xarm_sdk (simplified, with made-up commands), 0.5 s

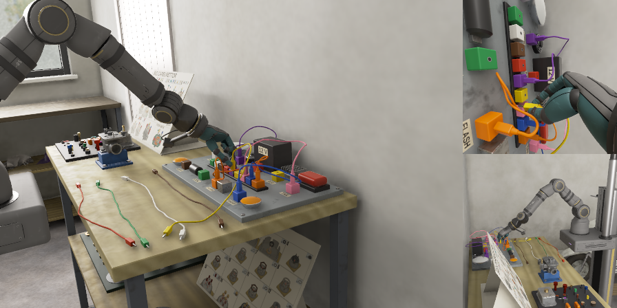R 630 -7 71, 28 -49 -83, 91 42 6, 1, tips 13 29 105, 14 47 106, 5 37 54. Base. Camera 137 -942 378, 45 85 -26, 87 -48 -6
arm.set_servo_cartesian([630.5, -7.3, 71.0, 175.7, 34.0, 112.2])
arm.set_gripper_position(10)
arm.move_thumb(12.7, 28.8, 104.5)
arm.move_index(14.2, 47.1, 106.1)
arm.move_middle(5.4, 37.5, 53.9)
base.move(0.0, 0.0, 0.0)

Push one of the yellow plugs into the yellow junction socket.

arm.set_servo_cartesian([655.5, 3.0, 75.4, 175.7, 34.0, 112.2])
arm.set_gripper_position(0)
arm.move_thumb(13.6, 35.8, 102.5)
arm.move_index(15.3, 38.2, 103.2)
arm.move_middle(5.4, 37.5, 54.0)
base.move(-0.1, 0.0, 0.0)
